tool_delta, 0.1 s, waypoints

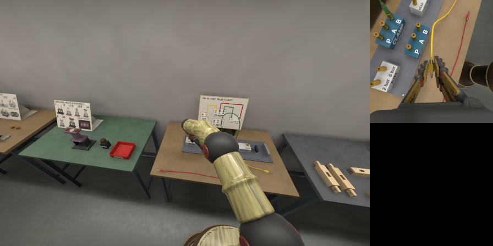R 150 786 587, 48 88 1, 23 -11 -97, 16. Base. Camera 961, 0 67 74, 100 0 0

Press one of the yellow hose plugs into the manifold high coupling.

R513472469509530488484 B500500500
